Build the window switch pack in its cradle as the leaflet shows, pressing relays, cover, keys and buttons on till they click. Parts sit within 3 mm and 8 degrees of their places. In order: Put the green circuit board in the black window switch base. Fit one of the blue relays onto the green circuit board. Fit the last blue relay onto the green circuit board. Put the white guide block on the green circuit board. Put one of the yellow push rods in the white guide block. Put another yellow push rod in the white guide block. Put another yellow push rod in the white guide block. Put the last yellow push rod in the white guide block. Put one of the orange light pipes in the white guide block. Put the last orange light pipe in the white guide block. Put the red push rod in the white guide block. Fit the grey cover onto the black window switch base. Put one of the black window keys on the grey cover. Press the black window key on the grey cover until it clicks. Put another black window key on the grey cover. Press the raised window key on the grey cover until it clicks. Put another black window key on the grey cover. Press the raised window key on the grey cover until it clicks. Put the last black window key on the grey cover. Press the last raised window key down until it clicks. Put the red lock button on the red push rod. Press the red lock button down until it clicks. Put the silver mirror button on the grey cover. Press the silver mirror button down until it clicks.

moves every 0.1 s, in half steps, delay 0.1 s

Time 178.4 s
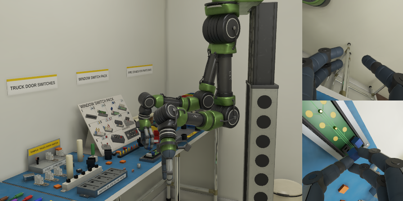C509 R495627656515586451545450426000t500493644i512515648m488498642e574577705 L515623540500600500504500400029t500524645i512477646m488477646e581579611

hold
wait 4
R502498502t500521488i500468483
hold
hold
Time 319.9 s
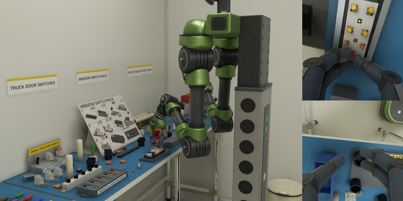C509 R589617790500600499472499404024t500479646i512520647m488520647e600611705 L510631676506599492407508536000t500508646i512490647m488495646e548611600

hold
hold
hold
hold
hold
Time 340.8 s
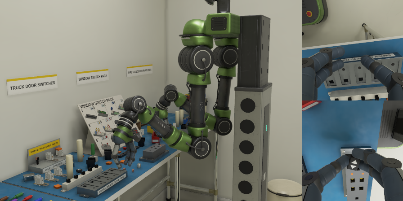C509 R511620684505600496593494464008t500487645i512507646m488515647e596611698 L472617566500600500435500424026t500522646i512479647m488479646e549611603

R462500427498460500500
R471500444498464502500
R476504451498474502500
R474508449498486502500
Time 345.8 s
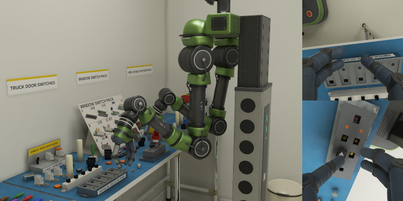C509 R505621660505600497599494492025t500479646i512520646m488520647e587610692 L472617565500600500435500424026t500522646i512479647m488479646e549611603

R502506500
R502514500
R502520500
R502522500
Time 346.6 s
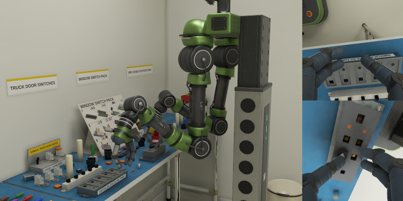C509 R505624660504600496600496492023t500480644i512520646m488520647e588610693 L472617565500600500435500424026t500522646i512479647m488479646e550611603

hold
R505494507501500496500t500497503
R504472515500500498500t500493503i500503500m500503500
R501464533500504500500t500493502
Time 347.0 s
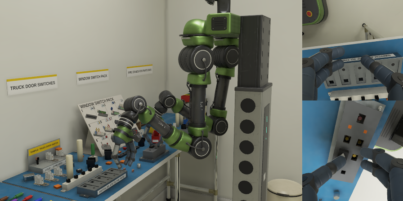C509 R505624660503600497600497492023t500480644i512520646m488520647e588610693 L472617565500600500435500424026t500522646i512479647m488479646e550611603

R498466546500508502500t500496500
R500478563500518500500t500500499
R502484573500528500500
R501486593500536500500
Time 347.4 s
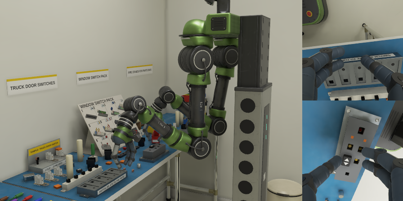C509 R504619668503600497599497487031t500474646i512523646m488523647e587610693 L472617565500600500435500424026t500522646i512479647m488479646e549611603

R500486611500540500500
R499484626500540500500
R501484630500540498500
R501484630500540498500
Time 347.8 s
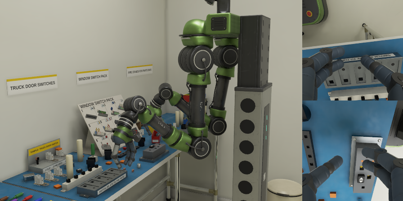C509 R504617683502600495594497467031t500475646i512523646m488523647e588610696 L472617565500600500435500424026t500522646i512479647m488479646e549611603

R501484630502540500500
R499484630502540500500
R499486630502540500500
R499486630500540498500
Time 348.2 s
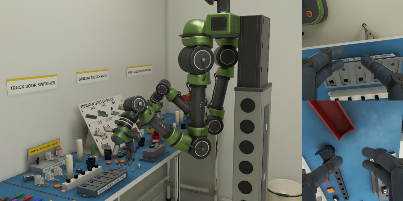C509 R503614707502600494583496445031t500475646i512523646m488523647e585610699 L472617566500600500435500424026t500522646i512479647m488479646e549611603

R501484630500540498500
R501484630502540500500
R501484630502540500500
R499484630502540500500
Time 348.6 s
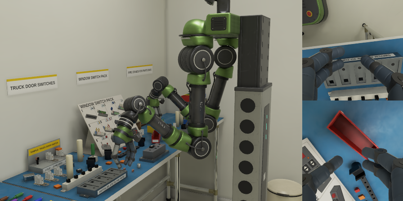C509 R503611733501600493565495424031t500475646i512523646m488523647e579608705 L472617566500600500435500424026t500522646i512479647m488479646e549611603

R499484630502540498500
R499484628502540498500
R501486628502540500500
R500488624502540500500
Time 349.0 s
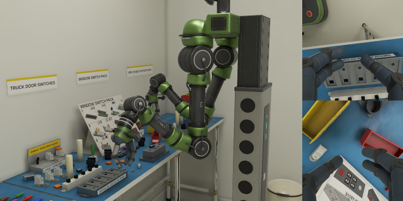C509 R502609753500600494546495412031t500475646i512523646m488523647e571605714 L472617566500600500435500424026t500522646i512479647m488479646e550611603

R501492618500542500500
R500498608500542500500
R501504604502540500500
R500514608502534500500
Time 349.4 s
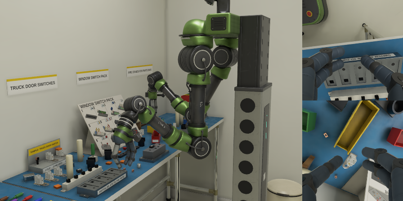C509 R502607778498600493519494402031t500475646i512523646m488523647e565600724 L472617566500600500435500424026t500522646i512479647m488479646e550611603

R499524615502530500500
R500536622500530500500
R500544622502532500500
R501552618502534500500
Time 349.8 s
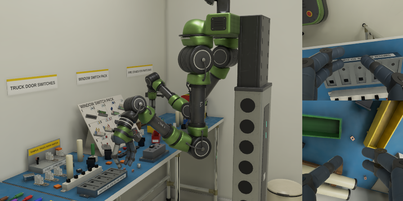C509 R502611798497600494499494400031t500475646i512523646m488523647e561595734 L472617566500600500435500424026t500522646i512479647m488479646e550611603

R499556613502534500500
R498556607502532500500
R499554601502530500500
R499542579502526500500
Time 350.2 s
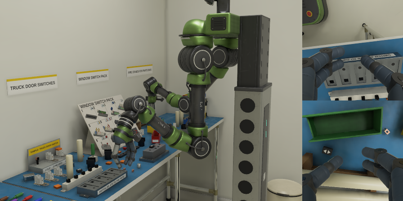C509 R502620817497600494480494402031t500475646i512523646m488523647e557587745 L472617566500600500435500424026t500522646i512479647m488479646e550611603

R501530557502518500500
R499516530502510500500
hold
hold
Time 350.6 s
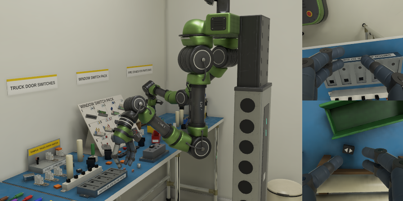C509 R501628831496600495466494406031t500475646i512523646m488523647e554579752 L472617566500600500435500424026t500522646i512479647m488479646e550611603

hold
hold
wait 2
R501498496
hold
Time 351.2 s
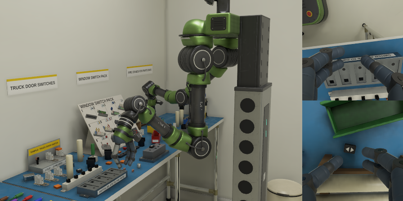C509 R501628831496600495465494406031t500475646i512523646m488523647e554578752 L472617566500600500435500424026t500522646i512479647m488479646e550611603

hold
R500498498
hold
hold
R506508499
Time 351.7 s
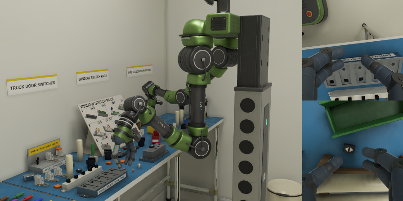C509 R501628831496600495465494406031t500475646i512523646m488523647e554578752 L472617566500600500435500424026t500522646i512479647m488479646e550611603

R512518502500498500500
R514526502500496500500
R514524502
hold
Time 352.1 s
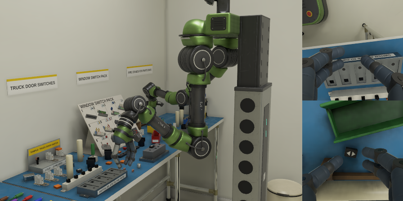C509 R502632831496600495467494406031t500475646i512523646m488523647e555579752 L472617566500600500435500424026t500522646i512479647m488479646e550611603

R506506501500498500500
hold
hold
hold
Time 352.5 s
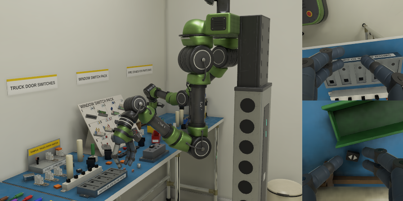C509 R503633832497600495468494406031t500475646i512523646m488523647e556580752 L472617566500600500435500424026t500522646i512479647m488479646e550611603

R500508498
R500520498
R502526498
R502524498
R502516498
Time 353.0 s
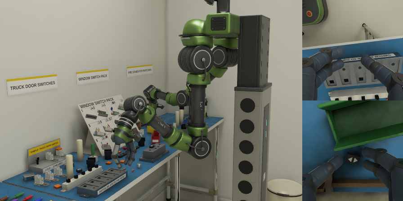C509 R503636832497600495468494405031t500475646i512523646m488523647e556580752 L472617566500600500435500424026t500522646i512479647m488479646e550611603

hold
hold
hold
Rt500504500i500496500m500496500
Rt500505500i500495500m500495500
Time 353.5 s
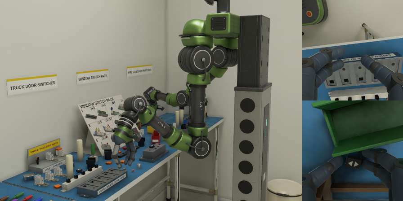C509 R503638832497600495468494405031t500475646i512523646m488523647e556580752 L472617566500600500435500424026t500522646i512479647m488479646e550611603

Rt500505500m500495500
Rt500505500i500495500m500495500
Rt500505500i500495500m500495500
Rt500500499i500495500m500499500
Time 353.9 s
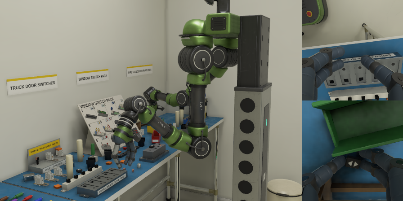C509 R503638832497600495468494405021t500481646i512518646m488518647e556580752 L472617566500600500435500424026t500522646i512479647m488479646e550611603

Rt500499499i500495500
Rt500499500i500495500m500500499
Ri500495500
Ri500495500
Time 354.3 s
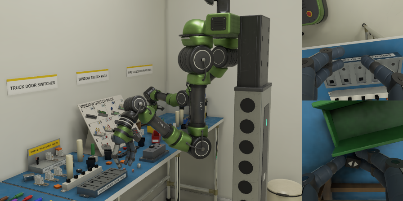C509 R503638832497600495468494405018t500480645i512513647m488518647e556580752 L472617566500600500435500424026t500522646i512479647m488479646e550611603

Ri500495500
Ri500495500
Rt500503499i500499499m500498499
Rt500506498i500498499m500496499
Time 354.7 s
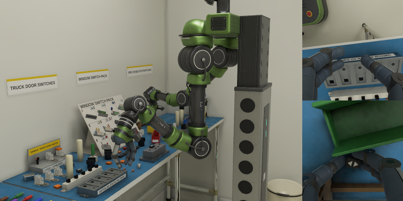C509 R503638832497600495468494405016t500480646i512507647m488518647e556580752 L472617566500600500435500424026t500522646i512479647m488479646e550611603

R502494498t500509497i500497498m500494498
R503480496
R503462492t500506498m500493498
R507444483i500498499m500492497
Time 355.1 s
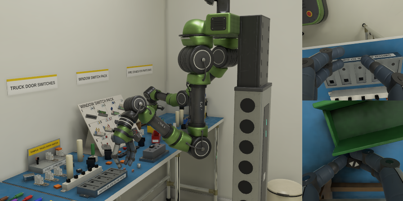C509 R503637832497600495468494405011t500484645i512504645m488519646e556580752 L472617566500600500435500424026t500522646i512479647m488479646e550611603

R513432474500498500500
R518416463500496500500m500491497
R522406453
R529412434500494500500
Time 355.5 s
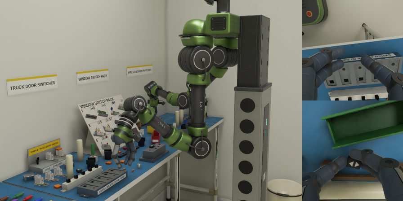C509 R505626828496600496469495405010t500484645i512503645m488518646e557584749 L472617566500600500435500424026t500522646i512479647m488479646e550611603

R537428415498494500500
R545458400498490500500
R548484393498490500500
R549508389498488500500
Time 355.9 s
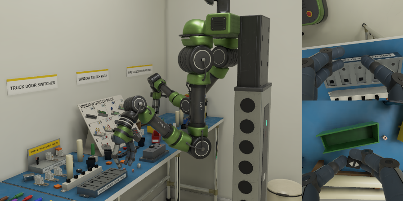C509 R511613814496600496472495404010t500484645i512503645m488518646e562591742 L472617566500600500435500424026t500522646i512479647m488479646e550611603

R549524389498490500500
R548530395498490500500
R544532404500490500500
R535524425
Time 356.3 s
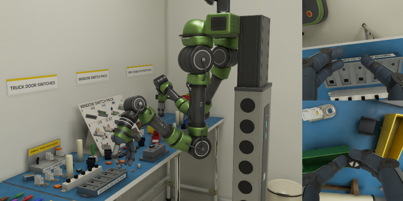C509 R519616795496600495479495402010t500484645i512503645m488518646e571601728 L472617566500600500435500424026t500522646i512479647m488479646e550611603

R525518445498494498500
R513510470
hold
R503500496
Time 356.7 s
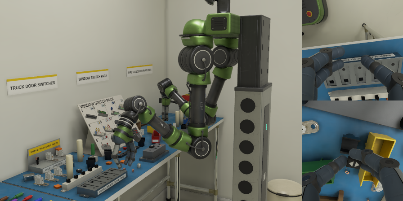C509 R524619784497600495483495402010t500484645i512503645m488518646e578606719 L472617566500600500435500424026t500522646i512479647m488479646e550611603

hold
hold
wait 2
R502488500e500490500 L502488500e500490500
R502472500e500472500 L502472500e500472500
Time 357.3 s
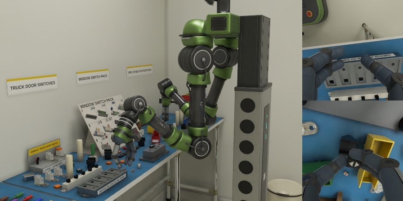C509 R524619783497600495483494402010t500484645i512503645m488518646e578606719 L472617566500600500435500424026t500522646i512479647m488479646e550611603

R500452500e500456500 L502454498e498456500
R500442500e498448502 L502444498e496450499
R502442498e498448502 L502442498e494448497
R502450498e502450498 L500450500e500450500
